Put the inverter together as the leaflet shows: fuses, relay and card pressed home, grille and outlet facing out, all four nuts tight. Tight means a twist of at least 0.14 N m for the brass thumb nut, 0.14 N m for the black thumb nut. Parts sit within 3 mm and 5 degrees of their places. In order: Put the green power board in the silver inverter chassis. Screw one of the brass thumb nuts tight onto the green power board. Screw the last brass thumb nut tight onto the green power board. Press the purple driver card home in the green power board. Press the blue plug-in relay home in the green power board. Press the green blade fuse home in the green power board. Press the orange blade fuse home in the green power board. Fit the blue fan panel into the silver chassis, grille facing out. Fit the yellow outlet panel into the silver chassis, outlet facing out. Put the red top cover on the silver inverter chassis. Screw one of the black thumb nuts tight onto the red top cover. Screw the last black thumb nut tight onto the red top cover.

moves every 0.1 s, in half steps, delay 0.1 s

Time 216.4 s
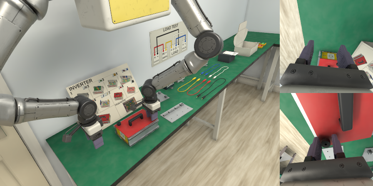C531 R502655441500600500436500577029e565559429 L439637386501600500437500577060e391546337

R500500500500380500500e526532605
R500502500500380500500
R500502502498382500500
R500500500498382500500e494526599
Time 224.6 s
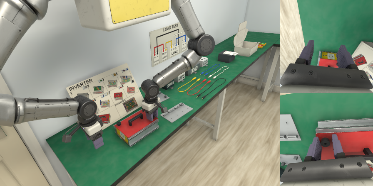C531 R502655441500600500440500420029e569570468 L439637386501600500437500577060e391546337

R498502500500380500500e462516580
R500500500500380500500
R500500500500382498500
R500500498500382498500
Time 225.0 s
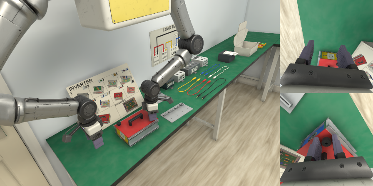C531 R502655441500600501525501403029e561573485 L439637386501600500437500577060e391546337

R498500500498380500500e445508565
R498500500498380500500
R500500502500380500500
R500500498500380500500
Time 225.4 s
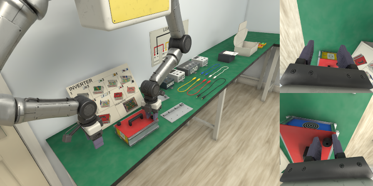C531 R502655441500600500591500459029e550575498 L439637386501600500437500577060e391546337

R498500498500380500500e426502548
R498500500500380498500
R500498500500380498500
R502498500498382500500
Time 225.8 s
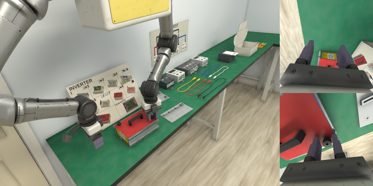C531 R502655441500600500589500546029e534575508 L439637386501600500437500577060e391546337

R500500500498382500500
R498502500500384500500e428492516
R498500500502386500500e460496505
R502500498500386498500e484498501
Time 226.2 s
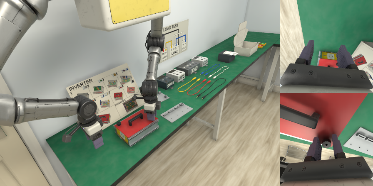C531 R502656441499600500522500598029e518573513 L439637386501600500437500577060e391546337

R502500500500388498485e504500499
R498500500500424500500e512500498
R502500500500468500500
hold
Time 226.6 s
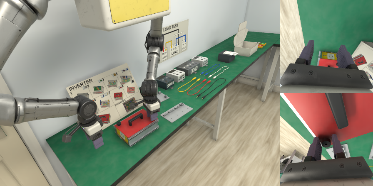C531 R502655441500600500457500590024e517573513 L439637386501600500437500577060e391546337

hold
hold
R498500500500504500493
R498500500500540500504
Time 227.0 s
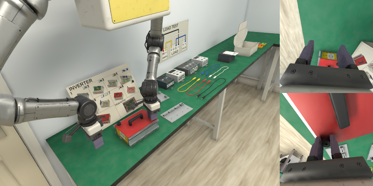C531 R502655441500600500456500590020e517573513 L439637386501600500437500577060e391546337

R498500500500588500500
R498500500500614500500
R498500500500618500500
R498500498500618500500
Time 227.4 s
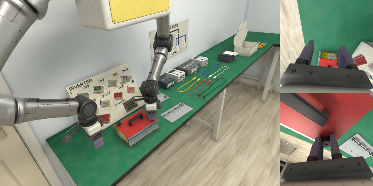C531 R502655441500600500520500598020e529575510 L439637386501600500437500577060e391546337

R498500498500618500500
R498500498500618500500
R498500498500618500500
R498500498500618500500
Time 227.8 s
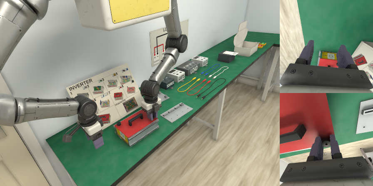C531 R502655441500600500588500547020e546575502 L439637386501600500437500577060e391546337

R498500498500618500500
R498500498500618500500
R495500497500618500500
R495500497500618498500
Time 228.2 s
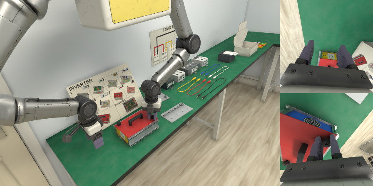C531 R502656442499600500592501462020e559574489 L439637386501600500437500577060e391546337

R495500497500618498500e532490431
R496500499500618500500
R494500499500618500500
R494500499500618500500
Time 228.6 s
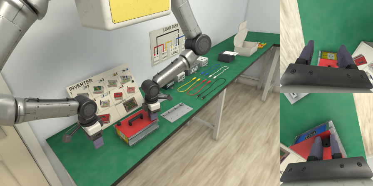C531 R503656441500600500529500404020e567571474 L439637386501600500437500577060e391546337

R494500499500618502500
R494500499500618502500
R494500499500618502500e499478407
R494500501500618500500
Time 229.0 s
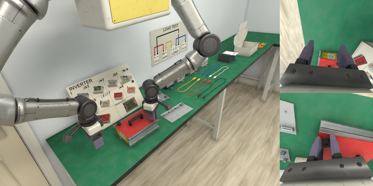C531 R503656441500600500444500417020e571566454 L439637386501600500437500577060e391546337

R494500501500618500500
R494500501502618500500
R494500501502618500500e458468404
R494500501500618500500
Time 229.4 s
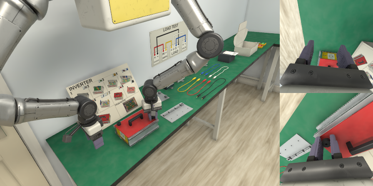C531 R502656441500600500400500491020e567560433 L439637386501600500437500577060e391546337

R496500501500618500500
R496500501500618500500e450476438
R496500501500618500500e482492481
R496500501500618500500e496500499
